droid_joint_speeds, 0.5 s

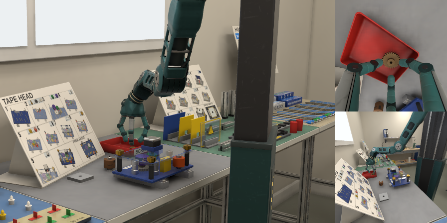R joints 59 25 63 29 -59 131, 371 -400 902, 0 0 -100, -95 32 0, 44, tips 0 -31 152, 26 15 152, -26 15 152. Torso joints 835. Base. Camera -253 1548 1401, 24 -95 -19, -97 -25 3

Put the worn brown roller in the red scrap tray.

[-0.23, -0.43, 0.89, -0.17, -0.34, 0.38, 0.67, 0.000, 0.000, 0.000, 0.002, 0.001, 0.000, 0.000, 0.000, 0.000, 0.000, 0.000, 0.000, 0.000]
